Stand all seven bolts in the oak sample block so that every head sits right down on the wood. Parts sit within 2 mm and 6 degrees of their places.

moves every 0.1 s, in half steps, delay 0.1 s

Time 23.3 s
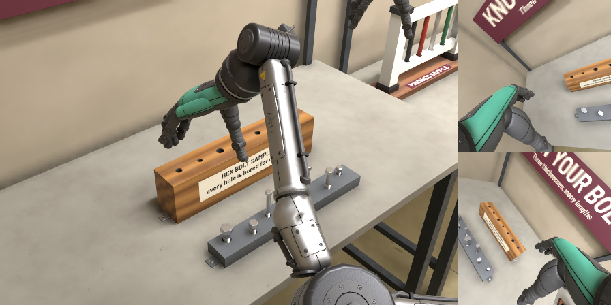C536 R578609512499600500412499548096t515488623i521606624m504606625r487607622l472604602e666615506 L491618419501600500588499452096t515512623i521394624m504394625r487393622l472396602e527612335

hold
B502504500
B506513500
B512526500
B517539500
B522549500
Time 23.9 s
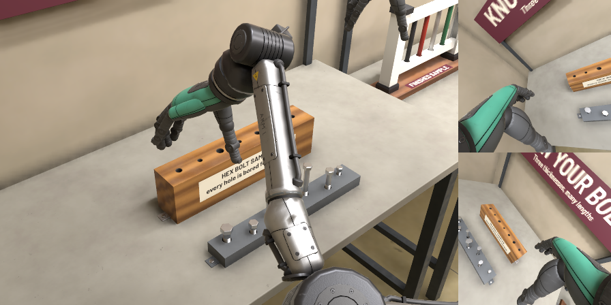C536 R572610507499600500412499548096t515488623i521606624m504606625r487607622l472604602e658615501 L484618415500600500588500452096t515512623i521394624m504394625r487393622l472396602e519612329

B526556500
B527559500
B527559499
B525555499
B522548500
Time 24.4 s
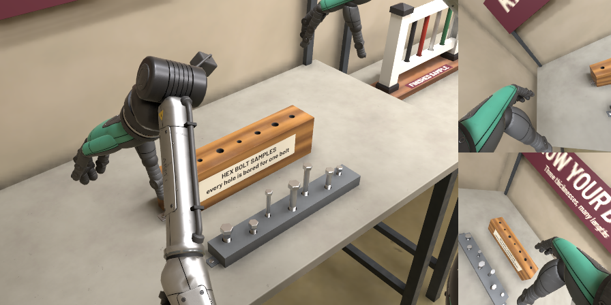C536 R545609487499600500412499548096t515488623i521606624m504606625r487607622l472604602e633615482 L457618394501600501588499452096t515512623i521394624m504394625r487393622l472396602e494612310

B517539500
R506500504 B512527500
B506513500
L509496507
hold
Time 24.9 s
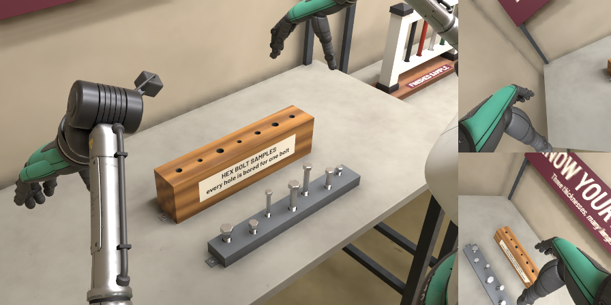C536 R534609479500600501412500548096t515488623i521606624m504606625r487607622l472604602e622615474 L446619386501600501588499452096t515512623i521394624m504394625r487393622l472396602e483612302

hold
hold
hold
hold
hold
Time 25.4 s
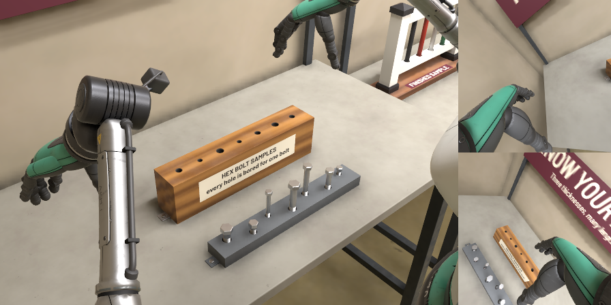C536 R535609479499600500412499548096t515488623i521606624m504606625r487607622l472604602e622615474 L447618386501600501588499452096t515512623i521394624m504394625r487393622l472396602e483612302

hold
hold
hold
hold
Ri498500500m500487500r500495501
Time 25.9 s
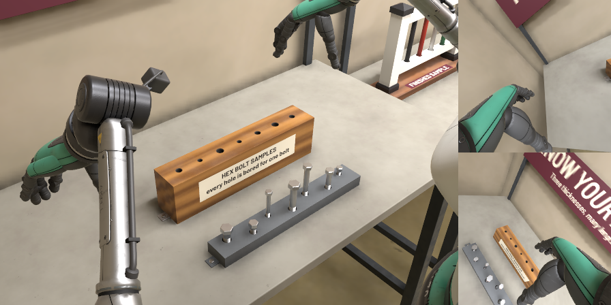C536 R535609480499600500412499548096t515488623i521606624m504606625r487607622l472604602e622615474 L447618387501600500588499452096t515512623i521394624m504394625r487393622l472396602e483612302

Ri496500500m500461491r500472499l501485506
Ri495500500m501444468r501440477l505454502
Rm502455454r502442452l507437477
Ri498500500m502478461r505468448l506454454
Rm501495480r502494469l504483458
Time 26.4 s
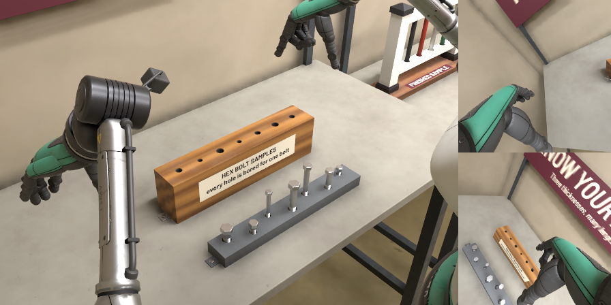C536 R535609480499600500412499548072t515488623i516604624m506544581r490540578l478539582e622615474 L447618387501600500588499452096t515512623i521394624m504394625r487393622l472396602e483612302

Rr500500490l500500480
Rm500500498r500500498l500502495
R500502500500502500500t500504501i500496501r500500498l501501498
R502512499500508500500t500510501i500490501
R504526500500516500500t500512501i500489501r500500499
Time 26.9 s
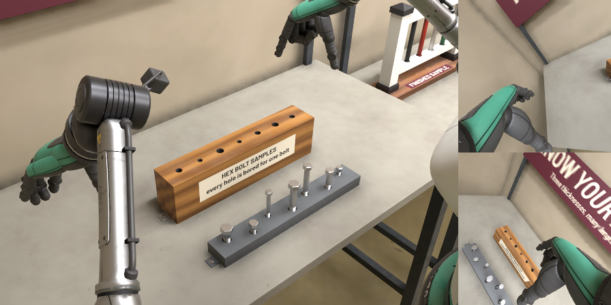C536 R535610480499600500413499550065t515492624i515600625m506544574r490540566l479539560e623615474 L447618387501600500588499452096t515512623i521394624m504394625r487393622l472396602e483612302

R507546501500524500500t500513500i500487500
R511566504500530500500t500512500i500487500
R512580503500532500500t500513500i500487500
R512584503500534500500t500514500i500487500
R512586503500534500500t500512500i500488500
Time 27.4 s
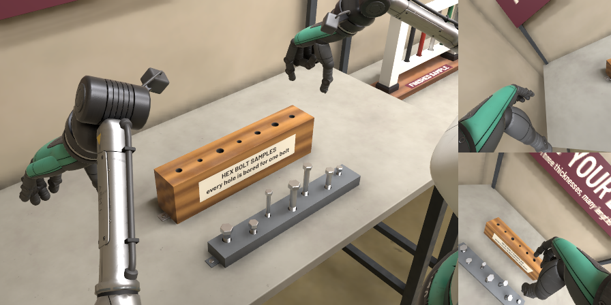C536 R537627480499600500428499570034t515513624i515579625m506544574r490540566l479539560e631617472 L447618387501600500588499452096t515512623i521394624m504394625r487393622l472396602e483612302

R512588503499532498500t500510500i500494500
R510588502499532498500t500507500i500496500
R510586502500532500500t500502500i500497500
R510588502500532500500i500499500
R510586502500532500500t501510498i501489498m500500498r500500499l500500498
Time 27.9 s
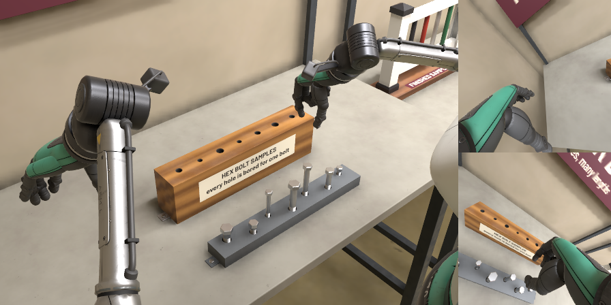C536 R540649481500600500451500587020t515522624i516571625m506544574r490540566l479539560e636618470 L447618387501600500588499452096t515512623i521394624m504394625r487393622l472396602e483612302

R507580501502534499500t500501500i499500500m500500501r499500500l500500499
R505568502502534499500t500509498i500492498m500500499r500500499l500500499
R503556501500532500500t499496501i499504501m500500501r500500501l500500501
R502544499500530500500
R502528499500524500500
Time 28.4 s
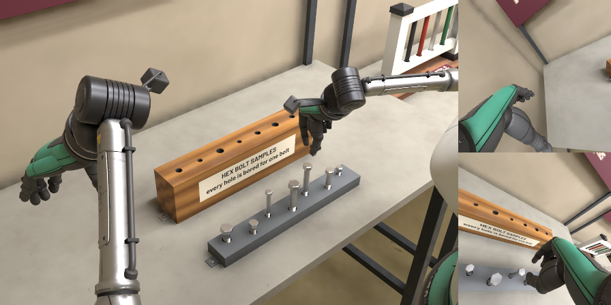C536 R541666482499600500477500597015t515526624i515569625m506543574r490540566l479539560e632622471 L447618387501600500588499452096t515512623i521394624m504394625r487393622l472396602e483612302

R502518499499516498500
R500510500499508498500
R500506500
R500502500
hold
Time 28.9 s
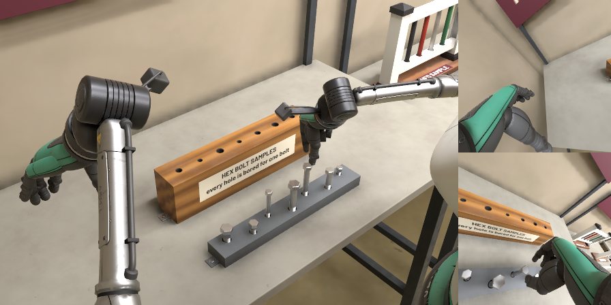C536 R541669482500600500485500599018t515524625i515570625m506543574r490540566l479539560e630624472 L447618387501600500588499452096t515512623i521394624m504394625r487393622l472396602e483612302

hold
R500514500
R500528500
R500534500
R500528500t501504500i500497500
R500520500t500506500i500495500
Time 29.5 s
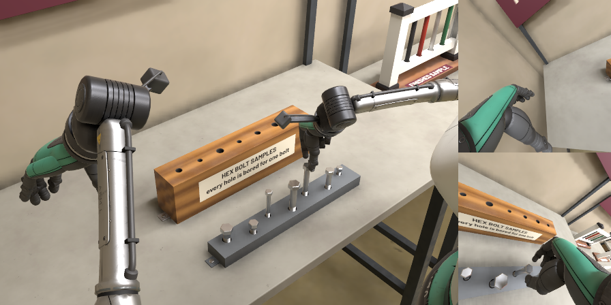C536 R541674482500600500484500599017t515525625i515569625m506543574r490540566l479539560e630625472 L447618387501600500588499452096t515512623i521394624m504394625r487393622l472396602e483612302

R500512500t500506500i500495500
Rt500505500i500495500
Rt500505500i500495500
R500500500t500505500i500494500
Rt500501499i500498499
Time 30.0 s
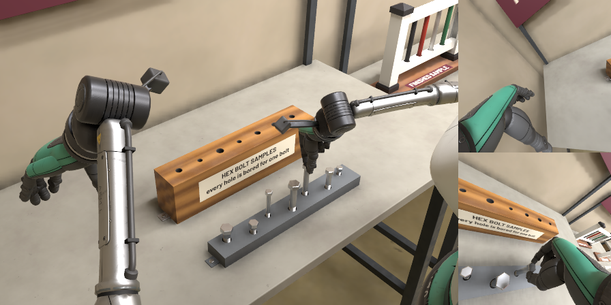C536 R541676482500600500484500599007t515532625i515563626m506543574r490540566l479539560e629625472 L447618387501600500588499452096t515512623i521394624m504394625r487393622l472396602e483612302

Rt501506498i501494498m500500499r500500499l500500499
Rt501511496i502489496m500500497r500500497l500500497
Rt501514496i502488496l501500497
R500490500t501513496m500500497r500500497
R500476500i502488496m500500497r500500497l501501498
R500450500m500500497l501500498
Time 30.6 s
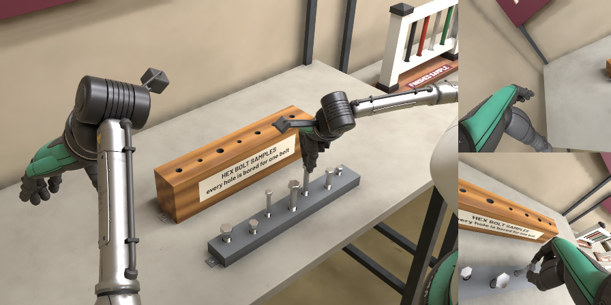C536 R541674482500600500484500599005t515533624i516562625m506544570r490540562l479540556e629625472 L447618387501600500588499452096t515512623i521394624m504394625r487393622l472396602e483612302

R500424500m500500497r500500497l500500498
R494404507m500500497r500500497l500500498
R484396518e477486508
R469404535m500500497r500501498l500501498
R455418552
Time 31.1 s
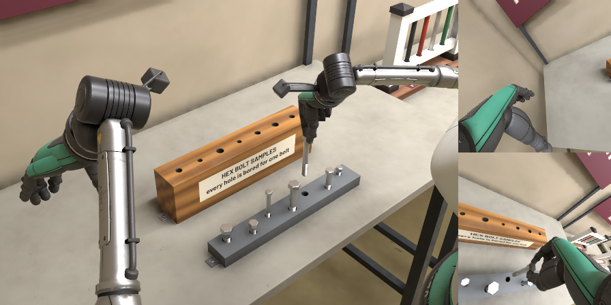C536 R538652485500600500484500599005t515533624i516562625m507544566r490540559l479540553e625622473 L447618387501600500588500452096t515512623i521394624m504394625r487393622l472396602e483612302

R444442568m500500497r500501498l500501498
R436462578
R434482583
R434494583m500501499r499502499l500501499
R440504577
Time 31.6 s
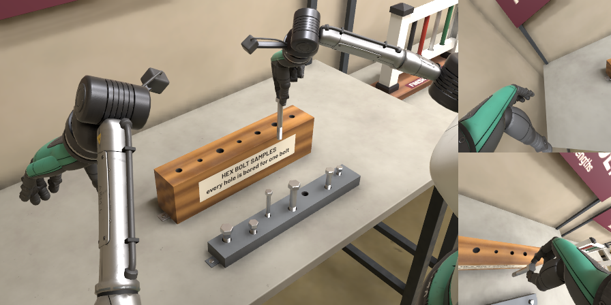C536 R523643505501600498484502599005t515533624i516562625m507544563r490541556l478542551e607623475 L447618387501600500588500452096t515512623i521394624m504394625r487393622l472396602e483612302

R447510564e450496496
R462514547e465498495
R479514527
R492516512
R497512503
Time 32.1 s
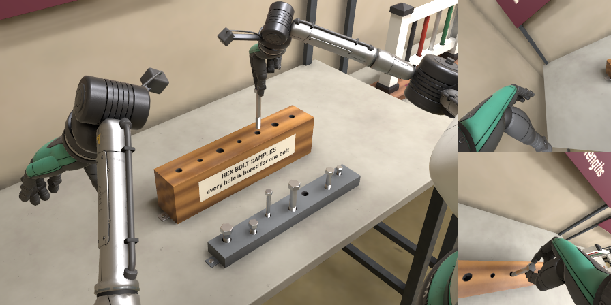C536 R514646515501600499484501599006t515533624i516562625m507545562r490543556l478542551e599623474 L447618387501600500588499452096t515512623i521394624m504394625r487393622l472396602e483612302

R500508500503502501500
hold
hold
hold
hold
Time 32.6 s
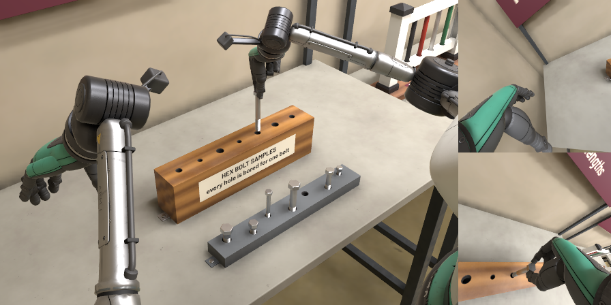C536 R514648515500600500485500599006t515533624i516562625m507545562r490543556l478542551e599624474 L447618387501600500588499452096t515512623i521394624m504394625r487393622l472396602e483612302

hold
R500500500
R500504500
R499510498
R501510497
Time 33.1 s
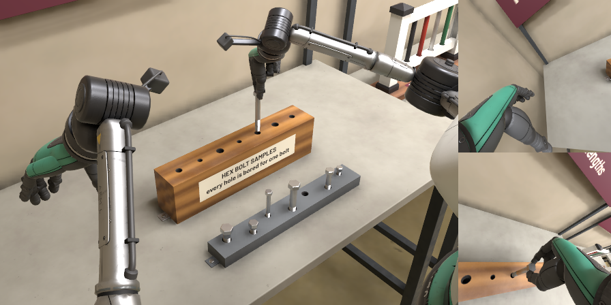C536 R514649515500600500485500599006t515533624i516562625m507545562r490543556l478542551e599624474 L447618387501600500588499452096t515512623i521394624m504394625r487393622l472396602e483612302

R502510499t502512496
R502510499
R500512500
R500510500
R502510499
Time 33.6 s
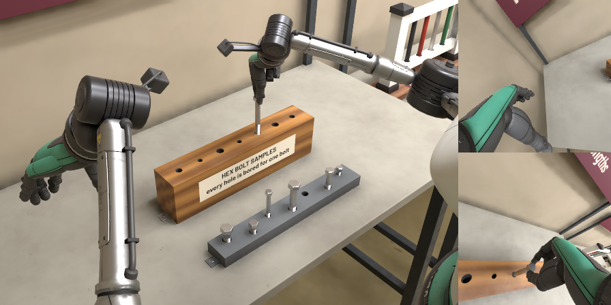C536 R514652515500600500485500599006t516533624i516562625m507545562r490543556l478542551e600625474 L447618387501600500588499452096t515512623i521394624m504394625r487393622l472396602e483612302

R502510499
R502510499
R501510497
R501510497
R501510497
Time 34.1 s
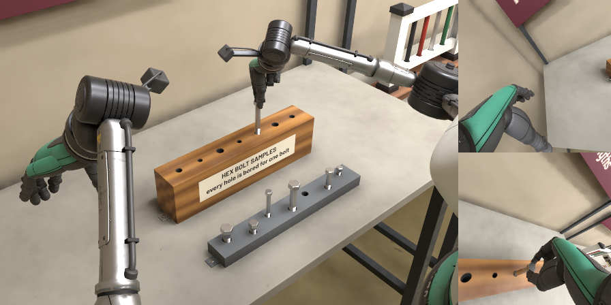C536 R515655515500600500485500599006t516533624i516562625m507545562r490543556l478542551e601626474 L447618387501600500588499452096t515512623i521394624m504394625r487393622l472396602e483612302

R500510500
R500510500
R500510500
R501510497
R501512497
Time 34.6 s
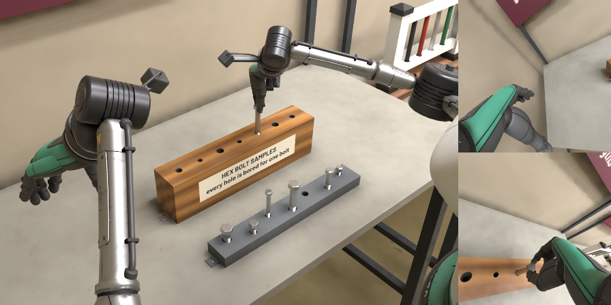C536 R515658515500600500485500599006t516533624i516562625m507545562r490543556l478542551e601627474 L447618387501600500588499452096t515512623i521394624m504394625r487393622l472396602e483612302

R502512499
R500510500
R500510500
R500510500
R502510499
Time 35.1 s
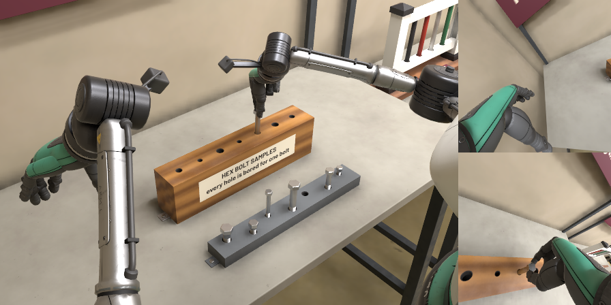C536 R514661515500600500485500599006t516533624i516561625m507545562r490543556l478542551e601628474 L447618387501600500588499452096t515512623i521394624m504394625r487393622l472396602e483612302

R502510499
R502514499
R500498500
hold
hold
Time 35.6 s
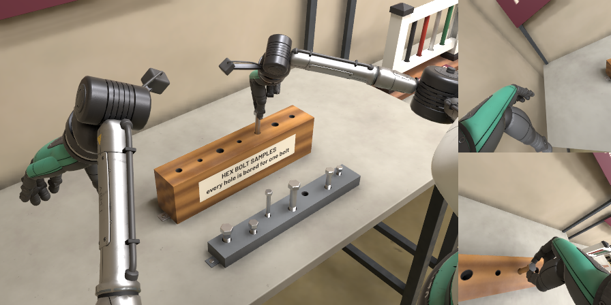C536 R514661515500600500485500599006t516533624i516561625m507545562r490543556l478542551e601629474 L447618387501600500588499452096t515512623i521394624m504394625r487393622l472396602e483612302

hold
hold
hold
R500480500
R500460500
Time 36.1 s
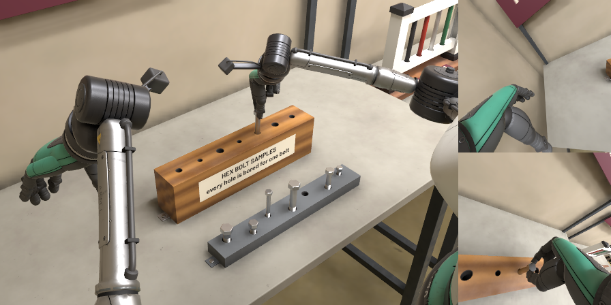C536 R515660515500600500485500599006t516533624i516561625m507545562r490543556l478542551e601628474 L447618387501600500588499452096t515512623i521394624m504394625r487393622l472396602e483612302

R500432500
R503420501
R519426514500498500500
R540450531
R568476556
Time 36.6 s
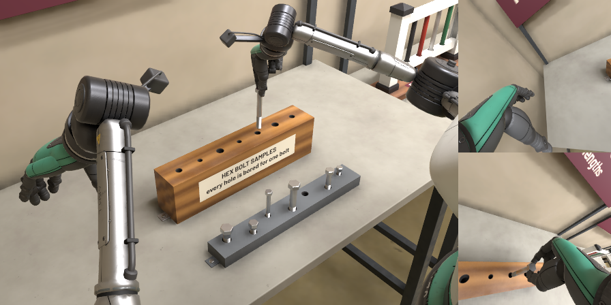C536 R518645517500600500484500599006t516533624i516561625m507545562r490543556l478542551e601624474 L447618387501600501588499452096t515512623i521394624m504394625r487393622l472396602e483612302

R582492569
R584504568
R570510557
R546514536
R524516520
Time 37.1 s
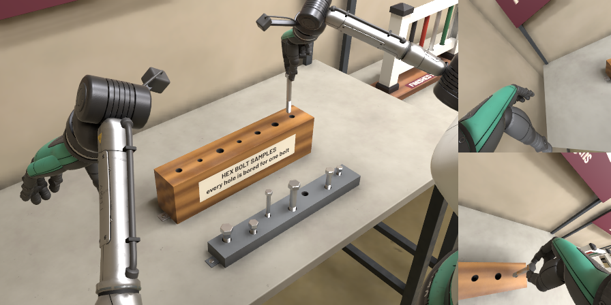C536 R536646532500600500485500599006t516533624i516561625m507545562r490543556l478542551e615623475 L448618387501600500588499452096t515512623i521394624m504394625r487393622l472396602e483612302

R508512508
R503508501
hold
hold
hold
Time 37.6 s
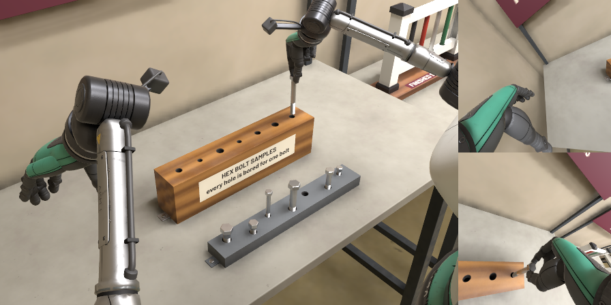C536 R537648533500600500484500599006t516533624i516561625m507545562r490543556l478542551e616623475 L447618387501600500588499452096t515512623i521394624m504394625r487393622l472396602e483612302

R500500500
hold
R500504500
R497506499
R497510499
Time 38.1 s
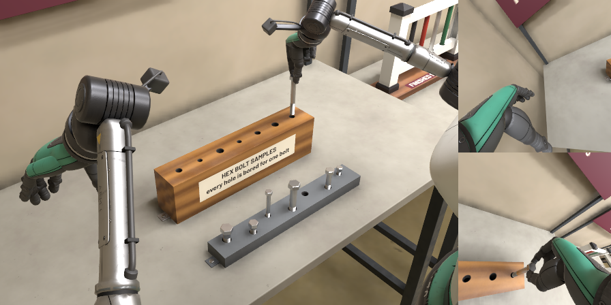C536 R537649533500600500484500599006t516533624i516561625m507545562r490543556l478542551e616624475 L447618387501600500588499452096t515512623i521394624m504394625r487393622l472396602e483612302

R499512498e504496500
R502512499
R502510499
R500498500
hold
